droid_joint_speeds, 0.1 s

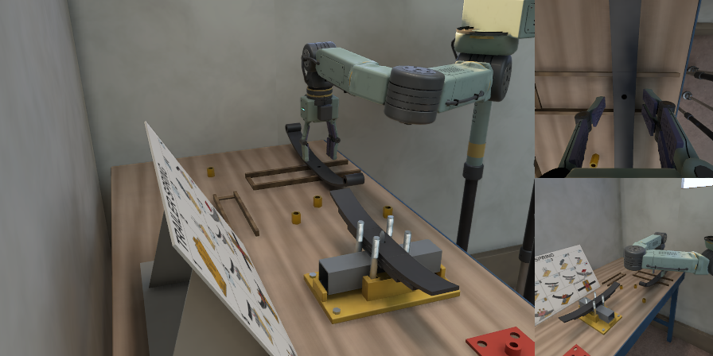R joints -40 94 84 128 83 92 1, 567 -159 60, 0 -1 -100, -100 -1 0, 59. Torso joints 621. Base. Camera 1019 1007 515, -24 -89 -39, -96 27 -3

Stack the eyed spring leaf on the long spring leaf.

[0.00, -0.08, 0.17, 0.01, 0.17, -0.09, 0.00, 0.51, 0.000, 0.000, 0.000, 0.00]
